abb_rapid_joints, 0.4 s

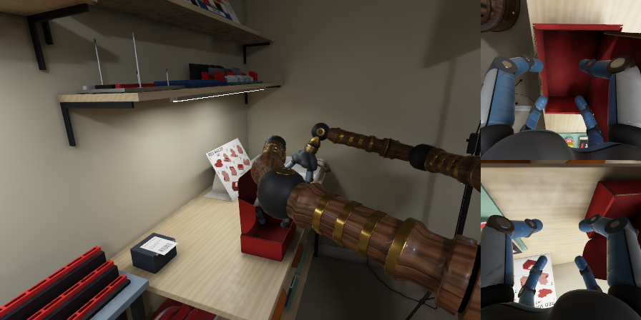R joints 63 82 -76 84 90 -78 -41, 818 -447 951, 34 29 -89, 43 80 43, 96, tips 0 -59 178, 58 0 178, 0 58 178, -57 0 178. L joints -4 95 -93 59 97 -90 -57, 750 -182 923, -1 0 -100, 50 86 -1, 96, tips 0 58 179, 57 0 178, 0 -58 179, -58 0 179. Torso joints 193. Base. Camera 270 630 1439, 60 -75 -29, -79 -61 -4
T_ROB_R: MoveAbsJ [62.7,82.1,-75.5,83.6,90.0,-78.1,-40.7], vmax, fine, tool0;
T_ROB_R: g_MoveTo 96.5;
T_ROB_R: Set_thumb [0.0,-58.5,178.3];
T_ROB_R: Set_index [57.6,0.1,178.4];
T_ROB_R: Set_middle [0.1,57.5,178.4];
T_ROB_R: Set_ring [-57.1,0.4,178.5];
T_ROB_L: MoveAbsJ [-3.8,95.1,-93.5,59.3,96.5,-89.7,-57.3], vmax, fine, tool0;
T_ROB_L: g_MoveTo 96.0;
T_ROB_L: Set_thumb [0.0,58.1,178.5];
T_ROB_L: Set_index [57.2,0.4,178.5];
T_ROB_L: Set_middle [-0.2,-57.6,178.5];
T_ROB_L: Set_ring [-57.6,0.1,178.6];
Set_torso [193.3];
Set_base [0.0,0.0,0.0];

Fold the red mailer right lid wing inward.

T_ROB_R: MoveAbsJ [62.7,82.2,-75.4,83.7,90.1,-78.2,-40.6], vmax, fine, tool0;
T_ROB_R: g_MoveTo 96.0;
T_ROB_R: Set_thumb [0.0,-58.0,178.4];
T_ROB_R: Set_index [57.7,0.1,179.0];
T_ROB_R: Set_middle [0.1,57.1,178.7];
T_ROB_R: Set_ring [-56.7,0.4,178.8];
T_ROB_L: MoveAbsJ [-4.0,90.6,-96.0,55.9,93.9,-85.1,-60.4], vmax, fine, tool0;
T_ROB_L: Set_thumb [0.0,57.8,178.6];
T_ROB_L: Set_index [56.9,0.4,178.4];
T_ROB_L: Set_middle [-0.2,-57.2,178.5];
T_ROB_L: Set_ring [-57.2,0.1,178.5];
Set_torso [191.7];
Set_base [0.1,-0.1,0.0];
